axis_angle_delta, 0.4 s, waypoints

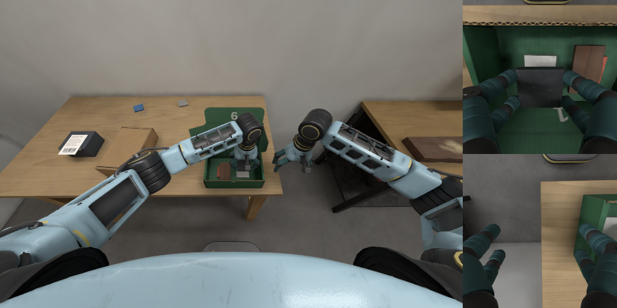R 419 -226 974, 0 0 -100, 0 100 0, 92, tips 19 -54 131, 19 54 131, -19 54 131, -19 -54 131. L 449 -54 934, 0 0 -100, 1 100 0, 50, tips 18 33 130, 19 -33 131, -19 -32 131, -19 34 131. Base. Head 0 56. Camera 125 -2 1495, 56 0 -83, 0 -100 0

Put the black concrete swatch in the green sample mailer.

right position: 0.0 0.0 0.0; gripper: 9.2; thumb: 0.0 0.0 0.0; index: 0.0 0.1 0.0; middle: 0.0 0.1 0.0; ring: 0.0 0.0 0.0
left position: 0.0 -0.1 -5.4; rotation: -0.20 -0.91 -0.35 0.2; gripper: 3.4; thumb: 0.0 -2.0 -0.5; index: 0.0 3.1 -1.0; middle: 0.0 2.9 -0.9; ring: 0.0 -3.0 -0.8
base: 0.0 0.0 0.0
head: -0.1 -0.2
